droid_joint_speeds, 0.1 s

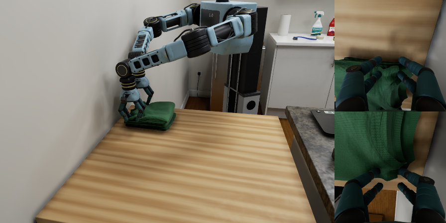R joints 80 6 -106 68 -88 70 -88, 477 18 913, -7 4 -100, 87 -49 -8, 36, tips 19 -27 131, 19 24 131, -19 24 131, -19 -24 131. L joints 81 24 -106 61 -87 72 9, 560 176 916, -5 3 -100, 87 -48 -6, 33, tips 18 25 131, 19 -24 131, -19 -27 131, -19 25 131. Torso joints 805. Base. Camera 730 1208 1425, -28 -86 -43, -95 31 -2

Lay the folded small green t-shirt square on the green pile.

[-0.01, -0.01, 0.00, -0.04, 0.01, 0.00, -0.03, 0.64, 0.000, 0.000, 0.000, 0.000, 0.000, 0.000, 0.000, 0.000, 0.000, 0.000, 0.000, 0.000, -0.02, -0.01, 0.03, -0.04, 0.02, -0.03, -0.04, 0.68, 0.000, 0.000, 0.000, 0.000, 0.000, 0.000, 0.000, 0.000, 0.000, 0.000, 0.000, 0.000, 0.000, 0.000, 0.000, 0.00]
